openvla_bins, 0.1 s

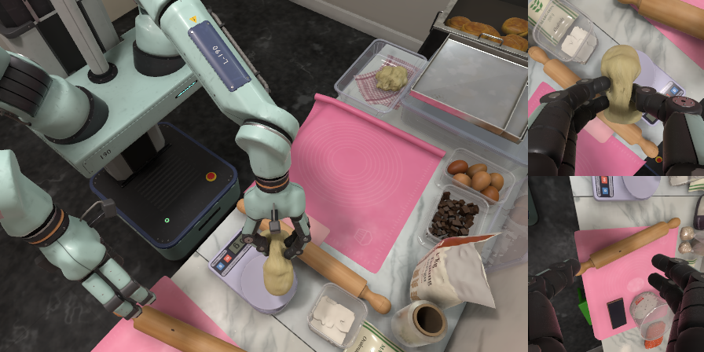R -251 189 613, 32 63 71, 63 42 -65, 100, tips 0 -62 176, 15 60 178, -15 60 178. L 33 148 709, 10 77 63, -99 11 2, 22, tips 0 26 177, 15 -17 178, -15 -20 177. Camera 852, -2 -52 -85

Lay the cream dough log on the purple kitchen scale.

128 128 128 128 128 128 168 128 128 128 128 128 128 128 128 128 122 142 136 129 127 127 11 128 128 128 128 128 128 128 130 129
